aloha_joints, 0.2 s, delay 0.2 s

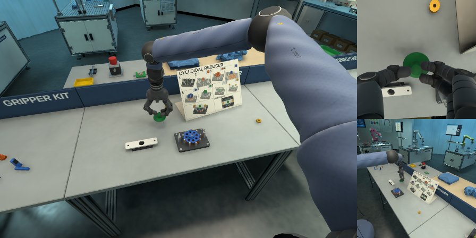R joints 97 21 -112 85 -70 7 -106, 857 -77 97, 1 1 -100, -18 -98 -1, 17, tips 0 -22 159, 15 17 160, -15 17 160. Torso joints 795. Base. Head -13 44. Camera 139 -23 754, 70 -16 -70, -23 -97 0
[1.688, 0.374, -1.951, 1.478, -1.230, 0.125, -1.852, 0.11, 0.000, -0.022, 0.159, 0.015, 0.017, 0.160, -0.015, 0.017, 0.160, 0.795, 0.000, 0.000, 0.000, -0.228, 0.769]

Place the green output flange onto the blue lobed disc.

[1.802, 0.472, -1.986, 1.655, -1.239, 0.165, -1.572, 0.01, 0.000, -0.012, 0.154, 0.015, 0.009, 0.156, -0.015, 0.010, 0.157, 0.795, 0.000, 0.000, 0.000, -0.228, 0.769]
